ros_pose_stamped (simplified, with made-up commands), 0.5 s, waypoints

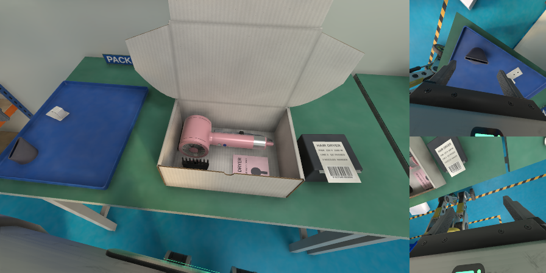R 280 -340 299, 0 0 -100, 0 -100 0, 110. L 283 592 116, 0 0 -100, 92 39 0, 94. Base. Head 12 54. Camera 111 15 497, 57 12 -81, 21 -98 0
right_pose: {position: {x: 0.2798, y: -0.3404, z: 0.2992}, orientation: {x: -1.000, y: 0.000, z: 0.000, w: 0.000}}
right_gripper: {position: 0.1100}
left_pose: {position: {x: 0.2834, y: 0.5915, z: 0.1157}, orientation: {x: -0.554, y: -0.833, z: 0.000, w: 0.000}}
left_gripper: {position: 0.0938}
base: {forward: 0.0000, left: 0.0000, turn_left: 0.000}
head: {pan: 0.211, tilt: 0.944}

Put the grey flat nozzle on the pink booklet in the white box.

right_pose: {position: {x: 0.2800, y: -0.3403, z: 0.2991}, orientation: {x: -1.000, y: 0.000, z: 0.000, w: 0.000}}
left_pose: {position: {x: 0.2831, y: 0.5913, z: 0.0724}, orientation: {x: -0.564, y: -0.826, z: 0.000, w: 0.000}}
left_gripper: {position: 0.0860}
base: {forward: 0.0001, left: 0.0000, turn_left: 0.000}
